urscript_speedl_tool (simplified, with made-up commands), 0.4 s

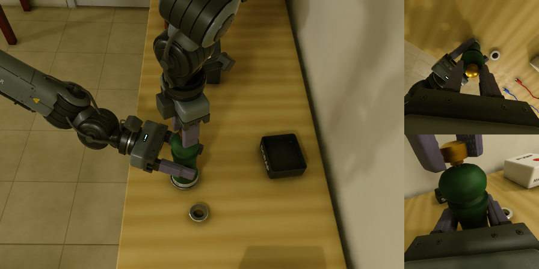R 4 654 403, 95 17 -25, -25 0 -97, 54. L -13 562 410, 0 100 0, 46 0 -89, 34. Base. Camera 1589, 3 81 58, 100 -4 0

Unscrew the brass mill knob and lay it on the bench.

right: speedl(in_tool([0.000, 0.000, 0.000, 0.00, 0.00, 0.00]), a=5)
right: rq_move(136)
left: speedl(in_tool([-0.002, 0.001, -0.001, 0.00, 0.01, 2.06]), a=5)
left: rq_move(163)
set_base([0.000, 0.000, 0.000])
